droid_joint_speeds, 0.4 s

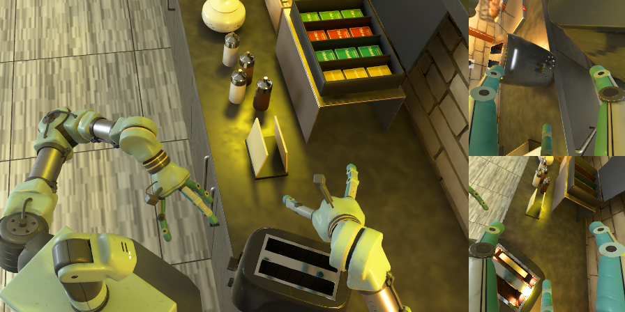R joints 98 60 -37 119 -124 122 -102, 440 -266 362, 63 37 -68, 53 -85 3, 142, tips 0 -82 147, 71 41 147, -71 41 147. L joints 69 36 -53 131 -102 80 -151, 339 -12 161, -12 -78 -62, -81 44 -39, 142, tips 0 82 147, 71 -41 147, -71 -41 147. Torso joints 338. Camera -122 -323 1268, 50 25 -83, 55 -83 8

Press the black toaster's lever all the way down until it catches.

done
